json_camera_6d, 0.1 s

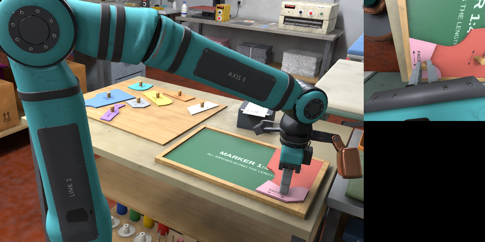R 255 161 846, -5 91 41, 32 -37 87, 14. Camera 1322, 5 -91 -41
{"arm": {"position": [0.255, 0.161, 0.846], "rotation": [-0.945, -0.172, 0.278, 0.323, -0.370, 0.871], "gripper": 0.014}}

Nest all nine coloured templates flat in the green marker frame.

{"arm": {"position": [0.255, 0.164, 0.846], "rotation": [-0.945, -0.172, 0.278, 0.324, -0.370, 0.871], "gripper": 0.000}}
